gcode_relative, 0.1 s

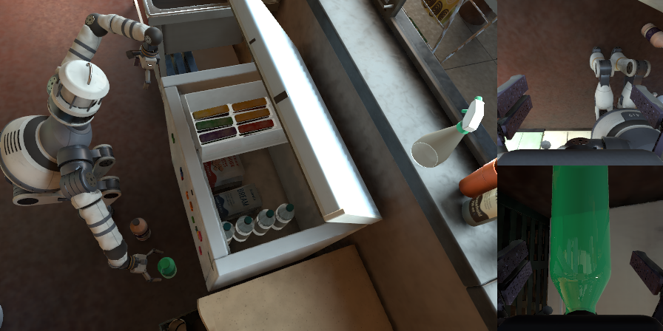R 276 -501 184, 79 -28 -54, 34 94 1, 120. L 408 220 750, -33 0 -94, 0 -100 0, 120. Camera 375 -774 1940, 27 35 -90, 93 -32 15

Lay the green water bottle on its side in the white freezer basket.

T1 G91 G1 X8.1 Y-2.5 Z-7.0
